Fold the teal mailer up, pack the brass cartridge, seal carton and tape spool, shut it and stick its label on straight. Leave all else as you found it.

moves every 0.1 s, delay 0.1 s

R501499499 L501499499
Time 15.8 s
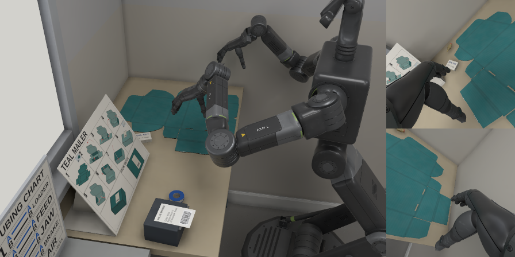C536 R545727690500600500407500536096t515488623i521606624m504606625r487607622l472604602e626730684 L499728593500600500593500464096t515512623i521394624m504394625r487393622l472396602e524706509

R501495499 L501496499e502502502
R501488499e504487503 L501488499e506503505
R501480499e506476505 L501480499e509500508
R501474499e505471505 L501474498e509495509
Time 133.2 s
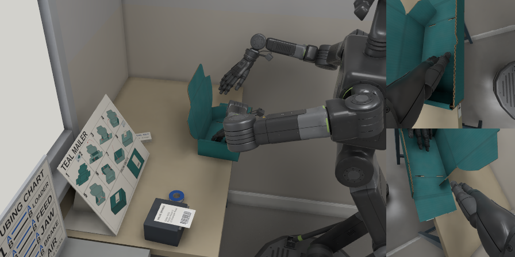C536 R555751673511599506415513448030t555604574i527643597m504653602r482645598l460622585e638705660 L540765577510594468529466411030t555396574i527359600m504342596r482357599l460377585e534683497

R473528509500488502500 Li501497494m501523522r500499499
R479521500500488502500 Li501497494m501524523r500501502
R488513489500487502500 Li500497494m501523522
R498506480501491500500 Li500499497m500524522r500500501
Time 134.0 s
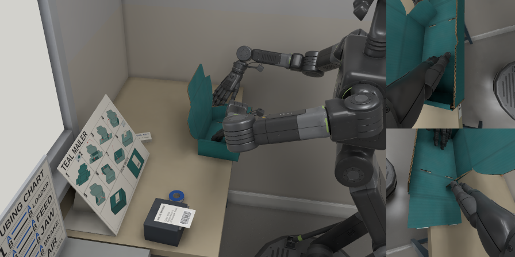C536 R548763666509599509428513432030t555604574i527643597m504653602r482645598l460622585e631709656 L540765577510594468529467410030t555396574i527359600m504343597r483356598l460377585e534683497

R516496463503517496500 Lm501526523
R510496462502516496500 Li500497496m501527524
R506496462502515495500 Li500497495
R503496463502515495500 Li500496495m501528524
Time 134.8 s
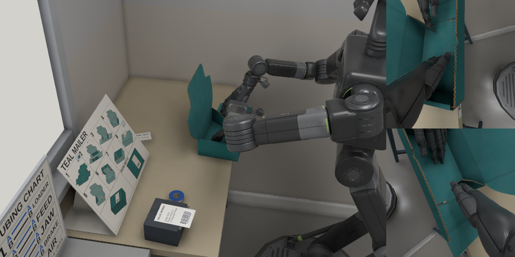C536 R557759636526596508408528472029t555604574i526643597m504653603r482645598l460622585e641717651 L540765577510594468529467410030t555396574i526357598m504344598r482355597l460377585e534683497

R487498476500512496500m501501499 Li501498497
R485498481500511497500i499500500
R485499485500509498500m501501498
R485500487500508499500 Li500499498m501530525
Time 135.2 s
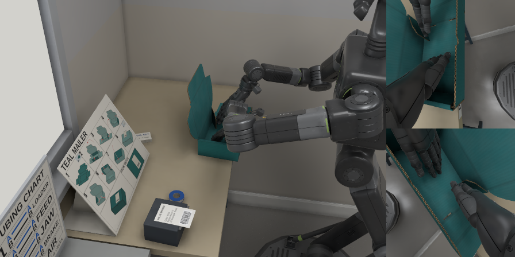C536 R552758626533594504406533490029t555604574i527643597m504653603r482645598l460622585e633721645 L540765577510594468529467410030t555396574i527357597m504344599r482355597l460377585e534683497

R486499488500508499500 Li500499498
R492494492500506499500m501501499 Li500499498
R500488499500502499500m501501500 Lm501531525
R505482503500499499500
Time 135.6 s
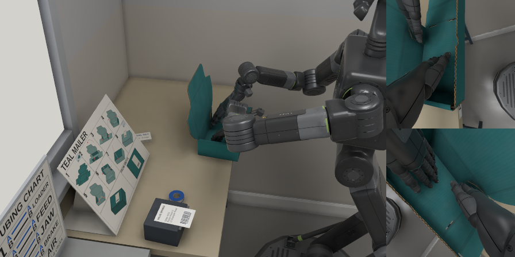C536 R548757621535594500406535500029t555604574i527644597m505651604r482645598l460622585e626723641 L540765577509594468529467410029t555396574i527359600m504344599r482355597l460377585e534683497

R508479504500498499500m500503497
R510478504500497500500
R513478505500497502500m500503496 Lm501531524
R516477506500496502500m499501498
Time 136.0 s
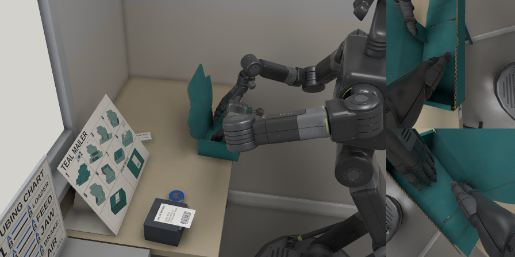C536 R551749623535594500406535498030t555604574i527644597m505654602r482645598l460622585e627720644 L540765577509594468529467410029t555396574i527359600m504345600r482355597l460377585e534683497

R517475507500495503500m499500500
R512481505500496502500m499499502
hold
R500499499m500498502
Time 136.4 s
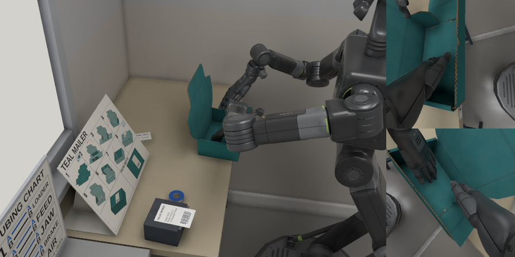C536 R558740626531595503405531493031t555604574i527644597m504655600r482645598l460622585e633717649 L540765577509594468529467410028t555396574i527359600m504345600r482355597l460377585e534683497

Rm500501499 Lm502530524
Rm500500499
Rm500499500
Rm500499501
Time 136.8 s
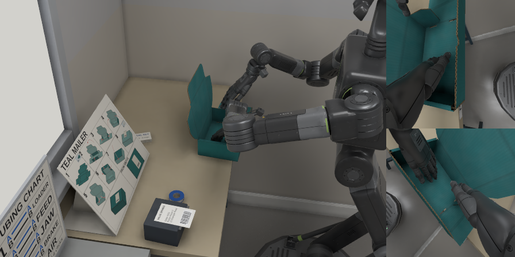C536 R558740625531595503405531492030t555604574i527644597m504654601r482645598l460622585e633717649 L540765577509594468529467410029t555396574i527359600m504345600r482355597l460377585e534683497

R498500499
R497500499
hold
hold
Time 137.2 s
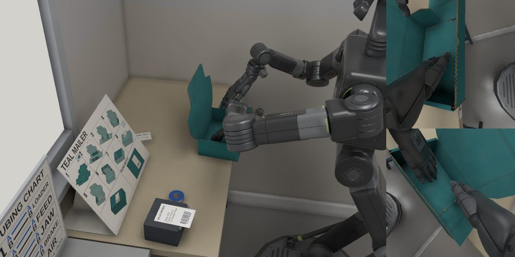C536 R557740625531595502405531492030t555604574i527644597m504654602r482645598l460622585e632717649 L540765577509594468529467410029t555396574i527359600m504345600r482355597l460377585e534683497

R515502514500496503500
R530504529500491505500 Lm501530524
R538505537499490505500
R537505536499490505500e558479512
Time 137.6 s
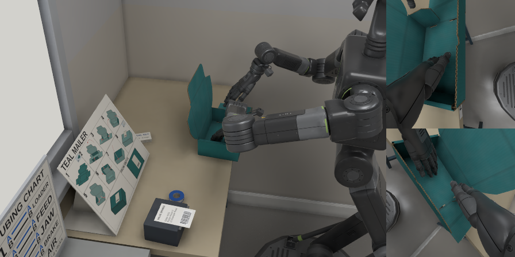C536 R563741632527596504405528486030t555604574i527644597m504653602r482645598l460622585e643714653 L539765577510594469529467410029t555396574i527359600m505345600r482355597l460377585e534683497

R535505535499489505500e556479506
R534507533499489505500e552481500
R536513527498490506500e551489490
R538521518498491506500
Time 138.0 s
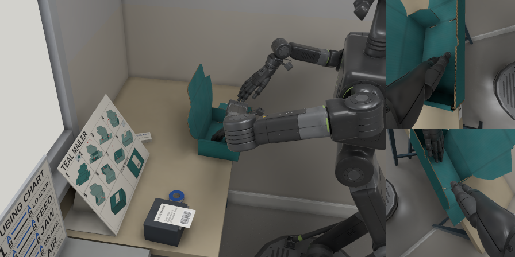C536 R579743647518598506406519471030t555604574i527644597m504653602r482645598l460622585e667705656 L540765577509594468529467410029t555396574i527359600m504345600r482355597l460377585e534683497

R534528510498492505500
R526532504499493503500 Lm502530524
R513533500500494500500
R500529499501495498500
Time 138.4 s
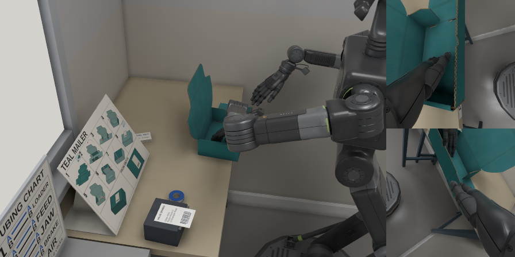C536 R593755652509599505409510459030t555604574i527644597m504653602r482645598l460622585e684706647 L540765577509594468529467410029t555396574i527359600m504345600r482355597l460377585e534683497

R484517502502495496500
R472504506503495495500
R467495508504495493500
R467492506504494492500
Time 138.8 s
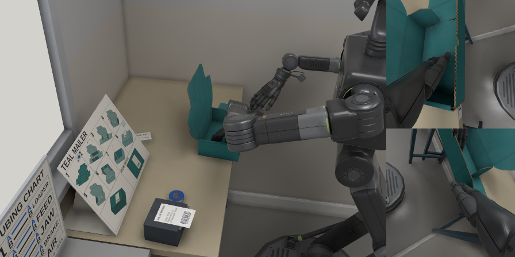C536 R589763654513599508414515452030t555604574i527644597m505653602r482644598l460622585e677708650 L540765577509594468529467410029t555396574i527359600m504345600r482355597l460377585e534683497

R466490504505494491500e453503513
R466488500507495490500e451506508
R468484491508497489500m499501498
R471482482510498487500
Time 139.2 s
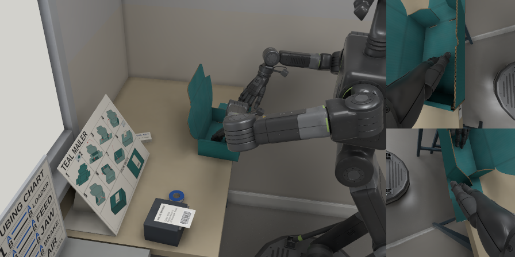C536 R575759656526595517421531447029t555604574i527644597m505653603r482644598l460622585e656709657 L540765577509594468529467410029t555396574i527359600m504345600r482355597l460377585e534683497

R476481477510500485500
R479482474510500485500i500501499 Lm502530524
R483482473510500486500m500500501e452496494
R486483473510500486500i501501498e455489496
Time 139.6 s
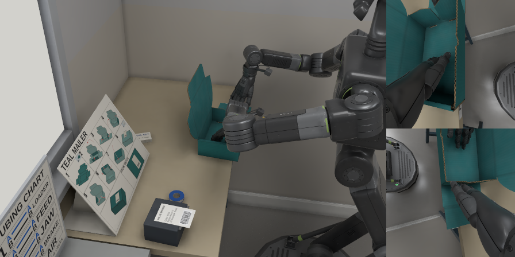C536 R566751648545584531431555452029t555604574i526643598m504654601r482644598l460622585e634711655 L540765577509594468529467410029t555396574i527359600m505345600r482355597l460377585e534683497

R491486474509500487500i501500499e462488496
R495489474507500490500i501501498e470490496
R500491477506500492500e478491497
R503493480505500493500i501501499e484492498
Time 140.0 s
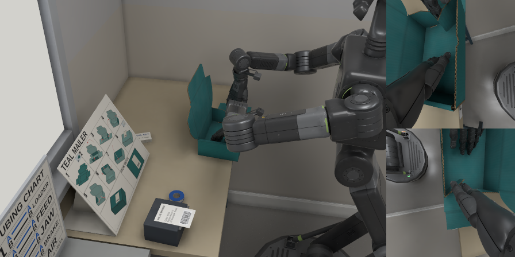C536 R562744637559569541443572461029t555604574i526643597m504653602r482644598l460622585e617706653 L539765577510594468529467410029t555396574i527359600m505345600r482355597l460377585e534683497

R505496483503500495500e489492500
R506497486502500496500e493491503 Lm501530524
R507498487501500497500i502500500e495491504
R506497489501500497500e496491504 Lm501530524
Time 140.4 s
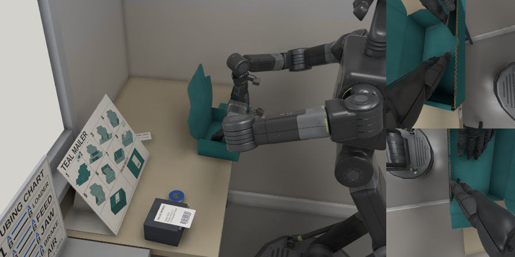C536 R565742631565561545449579466030t555604574i526643596m504653602r482644598l460622585e611702653 L539765577510594469529467410029t555396574i527359600m505345600r482355597l460377585e534683497

R503492494500500499500e497490505
R500487500499500501500e501488508
R500484505497501504500e506484512 Lm500530524
R501482509496502507500e513480517
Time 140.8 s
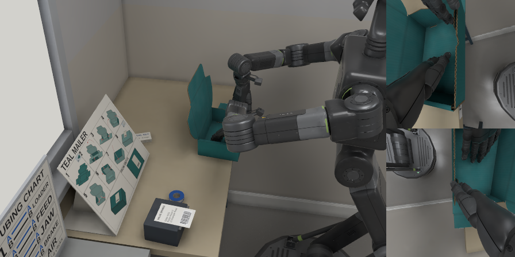C536 R566739628566560546450580466030t555604574i527644596m504653602r482644598l460622585e610698656 L539765577510594469529467410029t555396574i527359600m505345600r482355597l460377585e534683497

R504482512493503510500e523479521
R508485514491504512500i499500500e535481523
R517496518491506514500
R525509519492508514500
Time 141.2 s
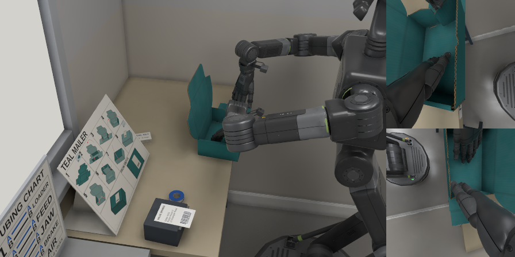C536 R569733634556575535436566461030t555604574i528644596m504653602r482644598l460622585e626688666 L540765577509594469529467410029t555396574i527359600m504345600r482355597l460377585e534683497

R528515520492508514500
R527516519492508515500
R526516518493508516500
R525516517493508516500
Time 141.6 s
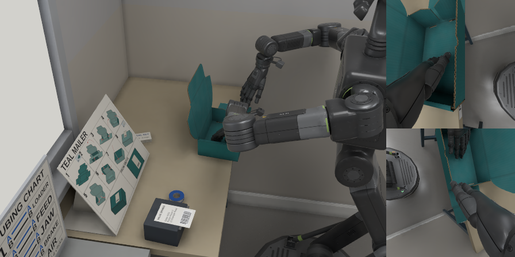C536 R579739641543588521421548462030t555604574i527644596m504653602r482644598l460622585e647680671 L540765577509594468529467410029t555396574i527359600m504345600r482355597l460377585e534683497

R524516517493508515500 Lm502530524
R523517516494508515500
R521519515495507516500
R520521514495507517500
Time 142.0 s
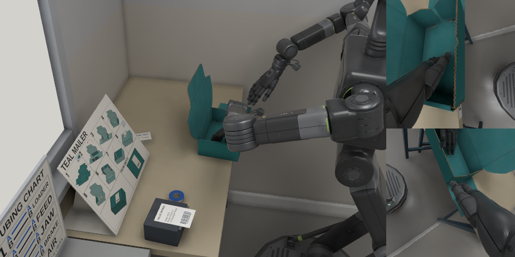C536 R589746648524597509409525468030t555604574i527644596m504653602r482644598l460622585e666659671 L540765577509594468529467410029t555396574i527359600m504345600r482355597l460377585e534683497

R516526513495506518500
R512529510495505517500
R508528506496504514500e506517500
R504523503497503512500e507522500
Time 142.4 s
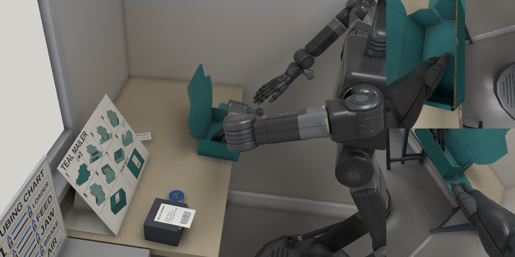C536 R596757653499600500403499476030t555604574i527644596m504653602r482644598l460622585e669651670 L540765577509594468529467410029t555396574i527359600m504345600r482355597l460377585e534683497

R501521502498502511500
R503519501499501508500
hold
R499502500
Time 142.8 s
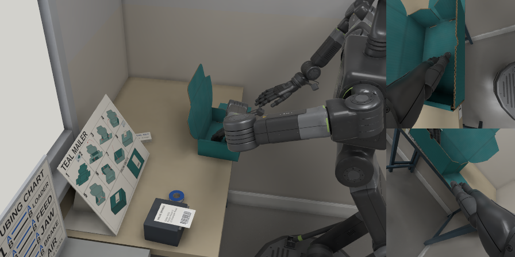C536 R597766655483599497404483479030t555604574i527644596m504653602r482644598l460622585e670659670 L540765577509594468529467410029t555396574i527359600m504345600r482355597l460377585e534683497

hold
R499500499
Rt501500500
Rt504498501i501501500m501500499 Lm502531524
Rt508494503i504502498m501502498r499501499l498501500
Rt509490507i506502497m501503496r497502497l495501499
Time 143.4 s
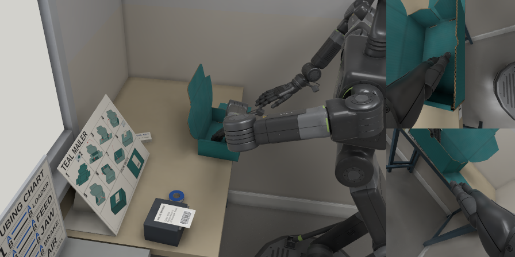C536 R598767655483598497404482480030t557603575i527644596m504653602r482644598l460622585e670659670 L540765577509594468529467410029t555396574i527359600m504345600r482355597l460377585e534683497

Rt507490508i506501498m501503496r496503496l493501498
Rt507491506r496503497l493500498 Lm502530524
Rt504494504
Rt501495505
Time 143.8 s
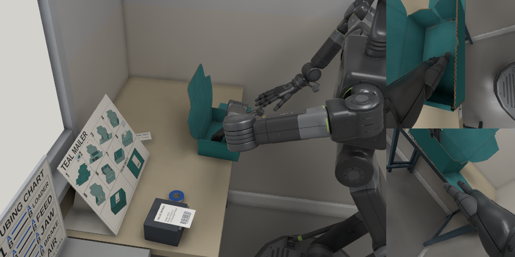C536 R598767655483598497404483480044t567592583i534646593m505654601r478648593l453624583e670659670 L540765577509594468529467410029t555396574i527359600m504345600r482355597l460377585e534683497

Rt500497504
Rt501499501r507490511l511495508
Rr508489513l512494509
Rr507488512l511494507
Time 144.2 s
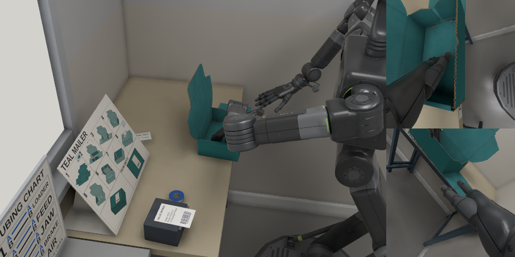C536 R598767655483598497404483480048t568587588i535646593m506654601r479646597l454622585e670659670 L540765577509594468529467410029t555396574i527359600m504345600r482355597l460377585e534683497

Rr503486511l506492507
Rr502486510l504491507
Rr501485509l502490507
Rr501489506
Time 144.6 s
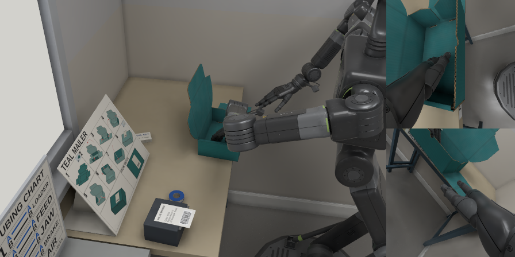C536 R598767655483598497404483480047t569588587i535646593m506654601r486627613l467608599e670659670 L540765577509594468529467410029t555396574i527359600m504345600r482355597l460377585e534683497

Rr500492503
Rr500495501
hold
hold
R502515494499501502500
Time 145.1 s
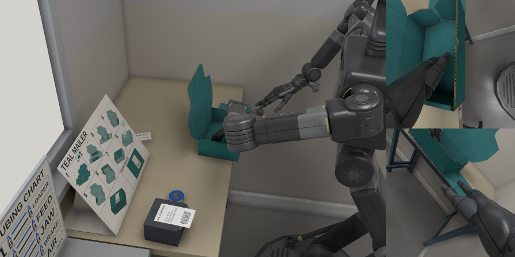C536 R598767655483598497404483480048t569588587i535646593m506654601r487614619l468602603e670659670 L540765577509594468529467410029t555396574i527359600m504345600r482355597l460377585e534683497

R505530489499502504500
R506536487499503504500 Lm502530524
R504534489500503504500
R498528494502502503500
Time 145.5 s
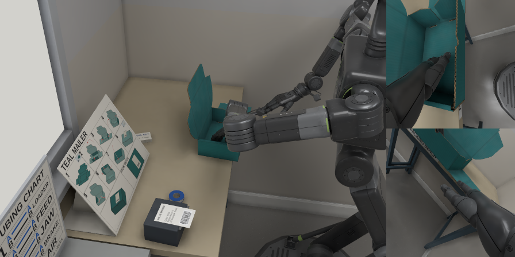C536 R599777651478598496404478482048t569588587i535646593m506655601r487614619l468602603e665667671 L540765577509594468529467410029t555396574i527359600m504345600r482355597l460377585e534683497

R490522500504501501500
R483512503504501500500
R478504505503501500500
R476499506503500501500
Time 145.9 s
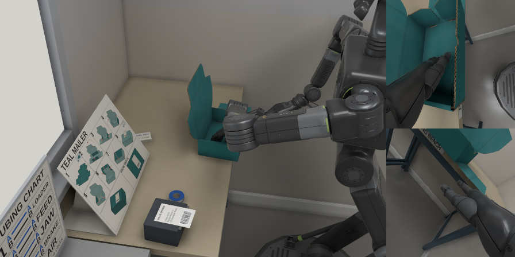C536 R596787651475597500404476484048t569588587i535646593m506655601r487614619l468602603e660677671 L540765577509594468529467410029t555396574i527359600m504345600r482355597l460377585e534683497

R478498505503500501500
R483493505504501500500
R489489504505502500500
R494487503505502501500
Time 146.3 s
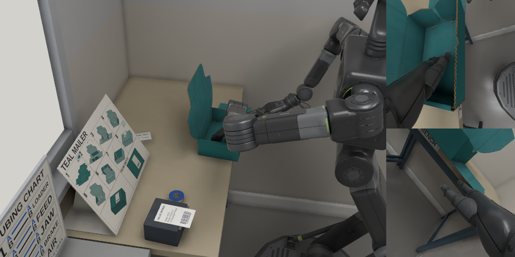C536 R588786653475597505404476483048t569588587i535646593m506655601r487614619l468602603e658678671 L540765577509594468529467410029t555396574i527359600m505345600r482355597l460377585e534683497

R497487501505501502500
R497487501505501502500
R495487501504501502500
R491487501502501503500
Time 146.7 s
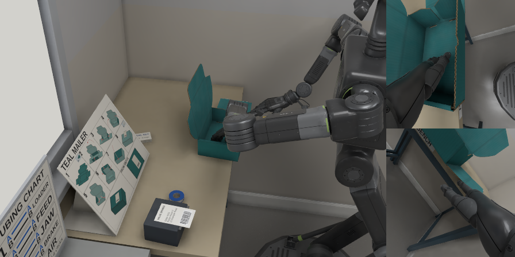C536 R586781655473595513405475484047t569588587i535645594m506654602r487614619l468602603e660675671 L540765577509594468529467410029t555396574i527359600m505345600r482355597l460377585e534683497

R487487499500501505500i499501498m500502497
R488483496499501506500i499502497m500503496
R490479493499501507500
R491477492499501507500 Lm502529524
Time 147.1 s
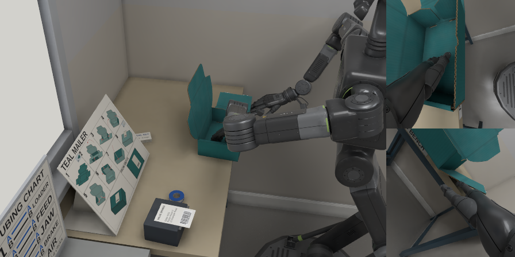C536 R582776655467593514406470484046t569588587i535643596m506654601r487614619l468602603e661674671 L540765577509594468529467410029t555396574i527359600m504345600r482355597l460377585e534683497

R491478491499501507500
R490480490500503508500i500502498
R489484488502505508500
R491489483503506506500 Lm502530524
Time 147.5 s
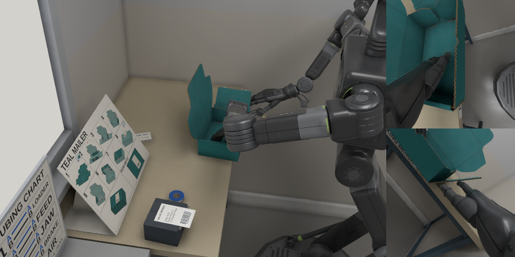C536 R578766652458589515410459487048t569588587i534645595m506656599r487614619l468602603e662671671 L540765577509594468529467410029t555396574i527359600m505345599r482355597l460377585e534683497

R493494481504506504500
R495497480504505503500e490512500 Lm501531525
R495499481504504502500
R495501482503504500500
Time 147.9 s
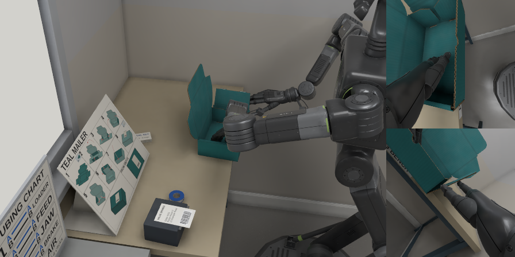C536 R576763645453585523412453493048t569588587i533645595m506656599r487614619l468602603e659675671 L540765577509594468529467410029t555396574i527359600m504345600r482355597l460377585e534683497

R496502485503504499500
R496502491
hold
R499500499500500500500 Lm502531524
